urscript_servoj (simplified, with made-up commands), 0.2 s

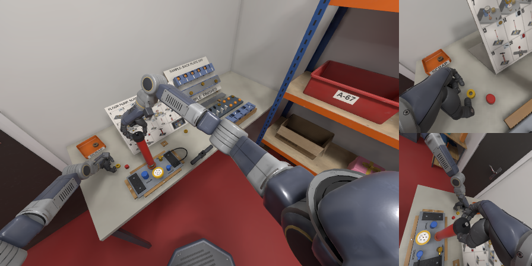R joints -5 72 -46 44 73 -79 -47, 584 94 1035, -2 1 -100, 11 99 1, 36, tips 15 22 124, 24 73 125, 6 73 125, -10 43 56, -22 42 50. L joints 45 55 -91 47 66 -25 27, 647 286 782, 8 -33 -94, -97 -24 0, 20, tips 17 -22 106, 17 -71 107, 7 -43 74, -10 -40 66, -21 -39 60. Torso joints 639. Base. Camera 110 -23 1499, 64 -21 -74, -31 -95 0
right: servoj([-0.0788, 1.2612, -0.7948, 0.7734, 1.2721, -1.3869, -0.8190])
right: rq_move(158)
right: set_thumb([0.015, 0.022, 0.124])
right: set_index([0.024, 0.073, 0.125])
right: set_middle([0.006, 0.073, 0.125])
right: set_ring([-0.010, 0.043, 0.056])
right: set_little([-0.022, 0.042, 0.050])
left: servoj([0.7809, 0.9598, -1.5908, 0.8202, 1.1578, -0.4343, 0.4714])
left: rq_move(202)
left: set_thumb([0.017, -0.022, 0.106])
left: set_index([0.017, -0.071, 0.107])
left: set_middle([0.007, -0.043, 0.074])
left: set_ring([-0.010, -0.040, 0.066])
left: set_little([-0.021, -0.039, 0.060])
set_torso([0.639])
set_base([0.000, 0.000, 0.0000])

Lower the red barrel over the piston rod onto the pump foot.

right: servoj([-0.0406, 1.2127, -0.8177, 0.9051, 1.1803, -1.3305, -0.5963])
right: rq_move(198)
right: set_thumb([0.019, 0.058, 0.111])
right: set_index([0.022, 0.053, 0.120])
right: set_middle([0.006, 0.055, 0.119])
right: set_ring([-0.011, 0.043, 0.056])
left: servoj([0.7822, 0.9603, -1.5908, 0.8213, 1.1580, -0.4347, 0.4714])
left: rq_move(203)
left: set_thumb([0.017, -0.023, 0.106])
left: set_index([0.016, -0.071, 0.107])
left: set_ring([-0.010, -0.040, 0.065])
